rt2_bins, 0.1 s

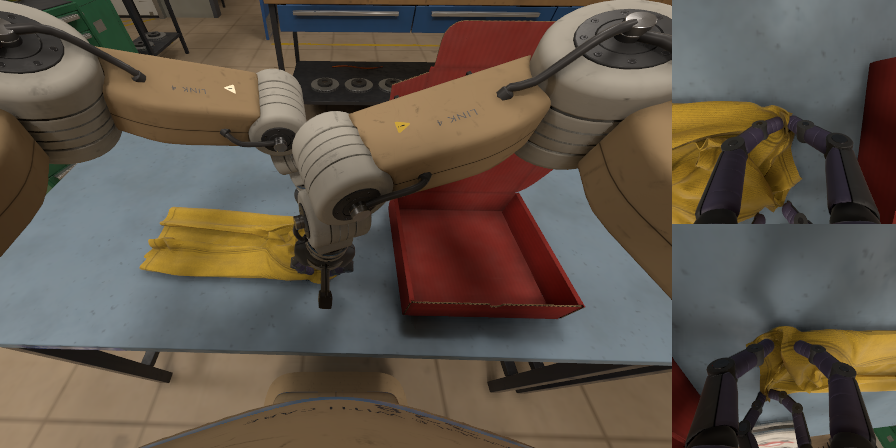R 336 30 38, 20 12 -97, 0 99 12, 23, tips 0 -20 146, 0 19 147. L 462 7 28, 17 -22 -96, -4 -98 21, 2, tips 0 11 145, 0 -8 145. Base. Head 0 52. Camera 105 0 484, 61 0 -79, 0 -100 0

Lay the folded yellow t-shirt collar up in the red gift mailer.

0 127 128 131 128 128 128 198 128 128 128 128 128 128 128 128 128 128 128 128 255 128 128 128 128 128 128 128 128 128 128 128
